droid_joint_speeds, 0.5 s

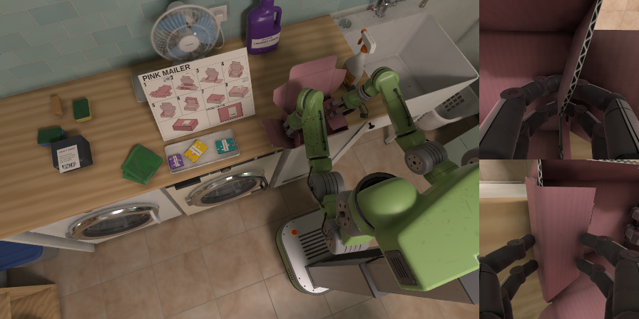R joints -4 -23 85 46 63 -120 -41, 518 -72 964, 14 38 -91, -6 92 38, 52, tips 19 -35 146, 18 33 147, -18 30 146, -18 -36 147. L joints -12 -13 73 48 47 -134 -29, 510 119 921, 4 4 -100, 0 100 4, 0, tips 19 7 144, 18 -1 143, -18 -2 144, -18 8 145. Torso joints 746. Base. Camera 64 549 2021, 34 -14 -93, -34 -94 2

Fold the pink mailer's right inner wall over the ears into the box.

[0.15, -0.03, -0.01, -0.01, 0.24, 0.04, -0.11, 0.61, 0.000, 0.000, 0.000, 0.000, 0.000, 0.000, 0.000, 0.000, 0.000, 0.000, 0.000, 0.000, 0.02, -0.01, 0.10, -0.04, 0.06, -0.09, 0.06, 1.00, 0.000, 0.015, 0.002, 0.000, -0.017, 0.005, 0.000, -0.019, 0.004, 0.000, 0.018, 0.004, 0.000, 0.000, 0.000, 0.000]
